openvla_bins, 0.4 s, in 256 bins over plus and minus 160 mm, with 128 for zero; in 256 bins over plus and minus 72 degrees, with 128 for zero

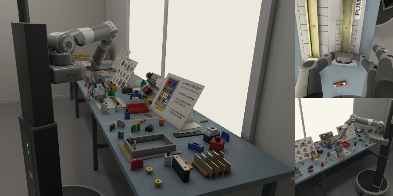R -377 -12 1977, 10 98 16, -92 15 -35, 49, tips 0 -37 174, 30 94 176, 0 36 176, -30 94 177. Base. Camera 608, 3 -96 -29

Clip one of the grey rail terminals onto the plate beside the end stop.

128 115 125 128 128 128 58 128 128 128 128 128 128 128 128 128 128 128 128 128 128 128
